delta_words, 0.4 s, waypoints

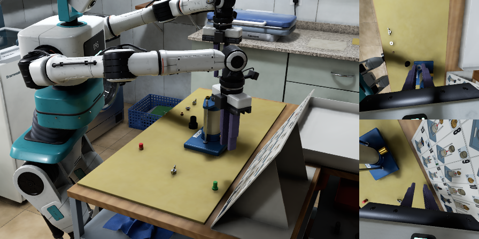R 146 594 1110, 0 100 0, 49 0 -87, 28. L 147 494 1445, 0 100 0, 94 0 -35, 17. Base. Camera 713, 0 42 91, 100 -1 0

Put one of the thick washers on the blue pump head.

R left 1 near 3 tipaway 0 L near 1 tipaway 0 close 17 B500500430
